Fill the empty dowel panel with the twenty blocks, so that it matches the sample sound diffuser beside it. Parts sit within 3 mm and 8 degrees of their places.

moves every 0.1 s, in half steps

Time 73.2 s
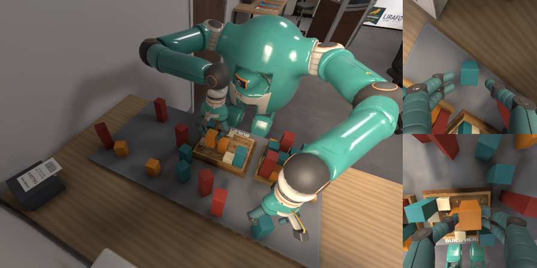C547 R510621366498600500410498543033t500475645i512525646m488525646e456569416 L545625293500600500401500484055t500536645i512465647m488465647e604562339

R500518500
R498528502
R500538502
R500542500
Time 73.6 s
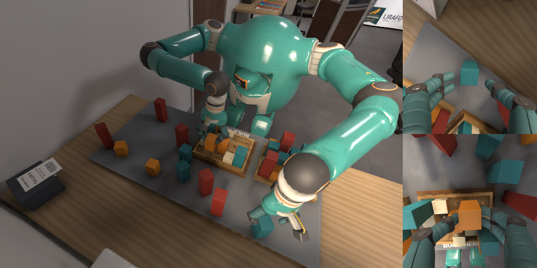C547 R510628366498600500410498543033t500475645i512525646m488525646e455572416 L545625293500600500401500484055t500536645i512465647m488465647e604562339

R500540500
R500534500
R500522500
R500516500
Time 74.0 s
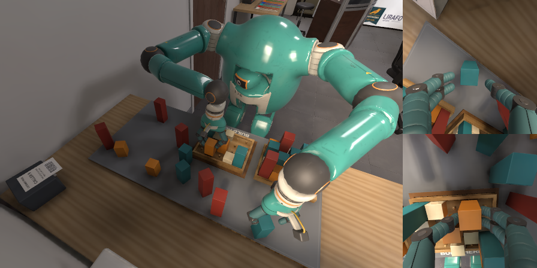C547 R510634366498600500410498543033t500475645i512525646m488525646e455576416 L545625293500600500401500484055t500536645i512465647m488465647e604562339

R502516500
R500514500
R500510500
R500506500
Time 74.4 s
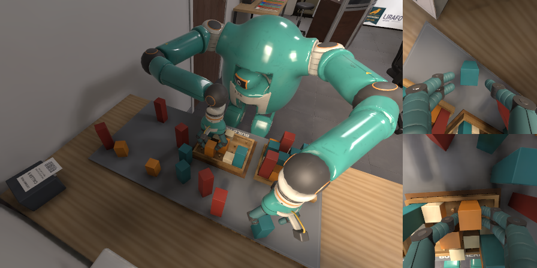C547 R510637366498600500410498543033t500475645i512525646m488525646e455578416 L545625293500600500401500484055t500536645i512465647m488465647e604562339

hold
hold
Rt500508498i500493498m500493498 L502522500t500495500i500505500m500505500
R500500500500498500500t500501500i500499500m500499500 L502542500500502498500
Rt500499500i500502500m500502500 L502540498t500495500i500505500m500505500
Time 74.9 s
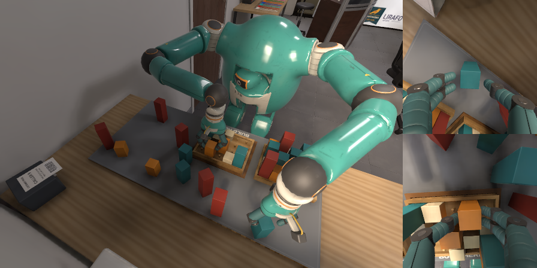C547 R510637366498600500410498543034t500474645i512525646m488525646e455578416 L545630294500600500401500484048t500533645i512468647m488468647e604564339

R500498500t500498500i500503500m500503500 L500524498t500495500i500505500m500505500
R500484500t500497500i500504500m500504500 L500512500t500495500i500505500m500505500
R498466500500502500500t500492500i500507500m500507500 Lt500495500i500505500m500505500
R489444495500508500500t500492500i500507500m500507500 Lt500495500i500505500m500505500
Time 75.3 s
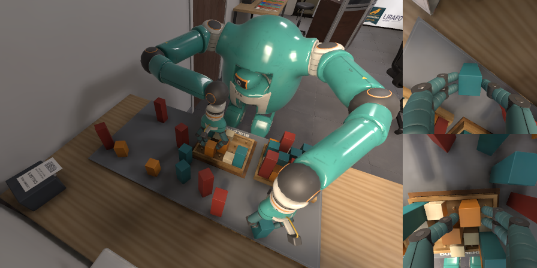C547 R510633366498600500410498543043t500470645i512530647m488530647e455576416 L545633293501600500401501484037t500527645i512473647m488473647e604566339

R479434493500516500500 Lt500498500i500505500m500505500
R468440487500526500500t500497500i500503500m500503500 Lt500497499i500503499m500502499
R458458485500532500500t500498500 Lt500490497i500507498m500507498
R454474484500534498500 L500498500t500483494i500511496m500511496
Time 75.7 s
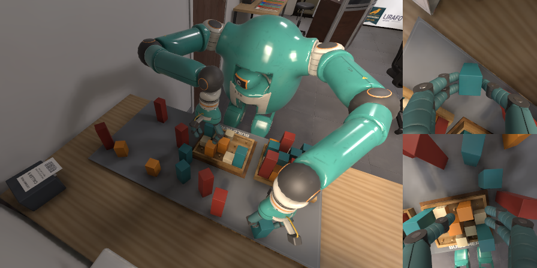C547 R504621364498600500419499558054t500464645i512535647m488535647e453570418 L545633293501600500401501484034t500526645i512475647m488475646e604566339

R453482483500534500500 L500494500t500482494i500512496m500512496
R455488482500534500500 L500480502i500513496m500513496
R455492482500536500500 L498464508500502500500
R454498484500536500500 L489446530500506500500
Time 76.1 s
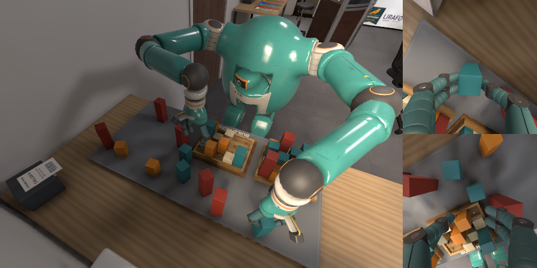C547 R493618360499600501437499578055t500464645i512535647m488535647e451568420 L545629294501600500401501485033t500525645i512475646m488475646e605564339

R454502484500534500500 L478434554500512500500
R454502484500534500500 L471434573500516500500e513452507
R454504484500534500500 L467442583500518500500
R453506483498534500500 L466450589500518500500
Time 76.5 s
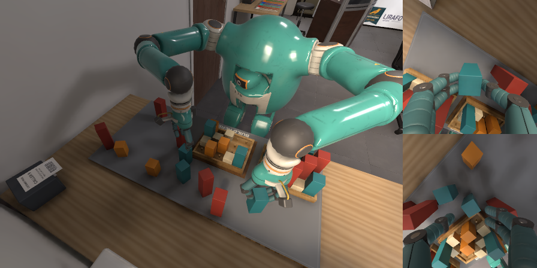C547 R484618356500600501459499591055t500464645i512535647m488535647e450568422 L539615309500600499400500496033t500525645i512475646m488475646e607555340

R455508482498534502500 L466458589502518500500
R455510482500536502500 L465462593502520500500
R455510482500536500500 L464464595502520498500
R454512484498534500500 L462466594500520498500
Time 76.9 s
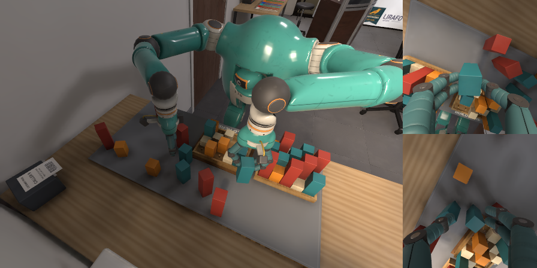C547 R474620352500600501485499599055t500464645i512535647m488535647e449569422 L532607329501600500401501510033t500525645i512475646m488475646e606549342

R454514484498534500500 L462470594500520500500
R454516484500534500500 L464474596502520500500
R454518484500534502500 L464476595502520500500e460476516
R454522484500534502500 L462480596500520500500e457474519
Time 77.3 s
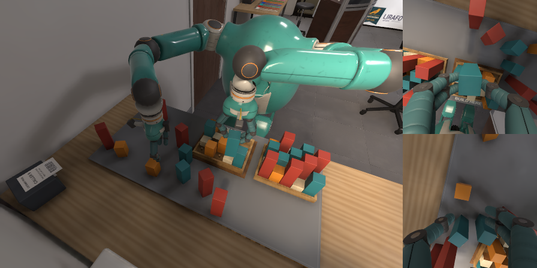C547 R464624349500600500511500599055t500464645i512535647m488535647e449571422 L524601350501600500403501525033t500525645i512475646m488475646e599544345

R454524484500534500500 L462484598500520500500
R464526486500526500500 L462490594502520500500
R476528488498518502500 L466496589502518500500
R489524495498510502500 L475508566500514500500
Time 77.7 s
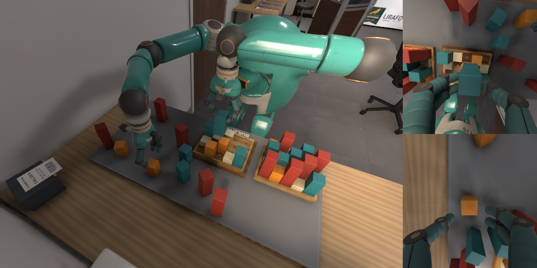C547 R456629346500600500530500595055t500464645i512535647m488535647e451574420 L516599370501600500408501539033t500525645i512475646m488475646e588541349

R496518499 L483518541500508500500
R500512500 L492522519
R500508500 L499520506
R500502500 L500514500
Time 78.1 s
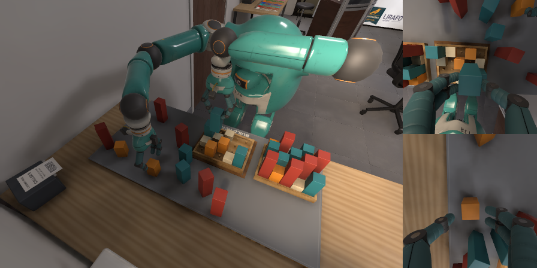C547 R455632346500600500532501595055t500464645i512535647m488535647e451575421 L514603376501600499409501542033t500525645i512475646m488475646e584542350

L500508500500502500500
hold
hold
hold
L501508496502500500500
